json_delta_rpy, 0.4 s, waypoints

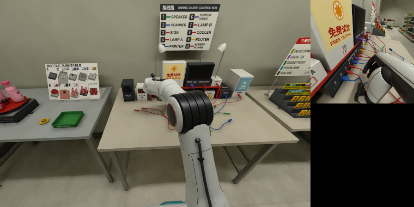R 800 14 71, 51 1 -86, 1 -100 -1, 22, tips 23 36 155, 24 97 157, 8 62 106, -14 57 94, -30 56 85. Base. Head -3 37. Camera 29 152 622, 80 -4 -60, -5 -100 0

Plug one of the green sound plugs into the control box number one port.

{"arm": {"position": {"x": -91.5, "y": -42.3, "z": 32.9}, "rotation": {"roll": -0.5, "pitch": 2.1, "yaw": -4.8}, "thumb": {"thumb_x": 0.0, "thumb_y": 0.6, "thumb_z": -0.1}, "index": {"index_x": 0.0, "index_y": -0.2, "index_z": 0.0}, "middle": {"middle_x": 0.0, "middle_y": 0.1, "middle_z": -0.1}, "ring": {"ring_x": -0.1, "ring_y": 0.0, "ring_z": 0.3}, "little": {"little_x": 0.3, "little_y": 0.0, "little_z": -0.4}}}
